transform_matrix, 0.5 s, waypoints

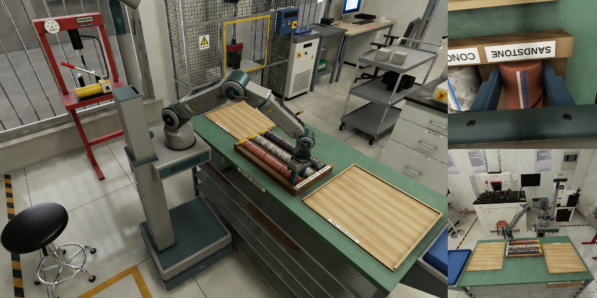R 403 -503 49, 0 0 -100, -100 -7 0, 49. Base. Camera -337 -1059 886, 42 68 -60, 84 -54 -1
matrix: 0.067 -0.998 -0.001 0.403 -0.998 -0.067 -0.004 -0.503 0.004 0.001 -1.000 0.049; gripper: 0.049
base: 0.000 0.000 0.000

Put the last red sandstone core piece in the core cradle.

matrix: 0.067 -0.998 -0.001 0.404 -0.998 -0.067 -0.003 -0.502 0.003 0.001 -1.000 0.052; gripper: 0.060
